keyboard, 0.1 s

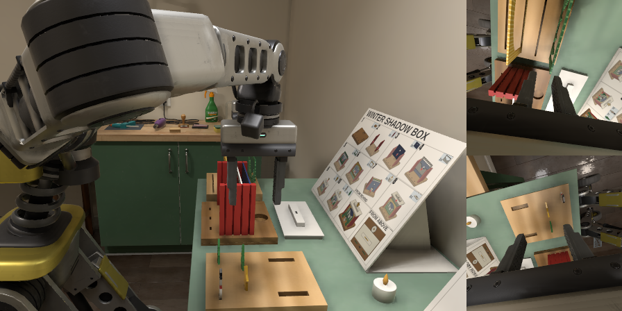R 40 220 511, 0 100 0, -100 0 -7, 60. L 56 242 919, 0 100 0, 100 0 7, 26. Base. Camera 409, 1 29 96, 100 -2 0

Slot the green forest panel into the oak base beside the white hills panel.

R> x1 L> d3 f4 w15
